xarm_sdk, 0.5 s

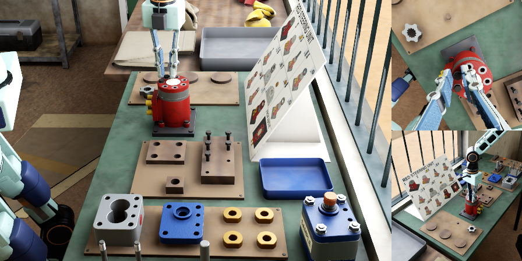R 475 84 969, 0 0 -100, 90 -43 0, 19. Base. Camera 314 -1095 1527, 16 83 -53, 98 -21 -2
arm.set_servo_cartesian([474.9, 84.5, 968.9, -179.7, -0.1, 64.7])
arm.set_gripper_position(118)
base.move(0.0, 0.0, 0.0)

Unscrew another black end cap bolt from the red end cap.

arm.set_servo_cartesian([479.4, 78.5, 968.8, -179.8, 0.4, -3.9])
base.move(-0.1, 0.1, 0.0)
